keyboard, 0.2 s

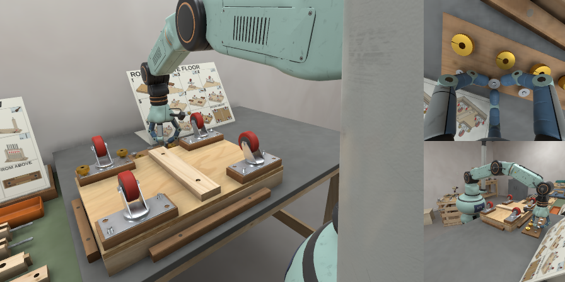R -187 334 793, 1 100 0, -86 0 -52, 24, tips 0 -20 133, 18 10 132, -18 10 133. Base. Camera 352, -2 39 92, 100 5 0

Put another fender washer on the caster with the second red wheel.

> x7 thumb 0 2 0 index -2 -1 0 middle 3 -2 -1
